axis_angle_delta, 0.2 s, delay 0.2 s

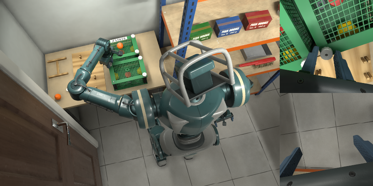R 56 -375 435, -29 -25 -92, -7 97 -24, 110. L 472 333 917, 0 0 -100, -82 58 0, 33. Base. Camera -309 253 2205, 39 -4 -92, -22 -97 -5

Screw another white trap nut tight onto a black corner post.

right position: 0.0 0.0 0.0
left position: -0.1 0.0 -0.1; rotation: 0.01 -0.01 1.00 3.1
base: 0.0 0.0 0.0
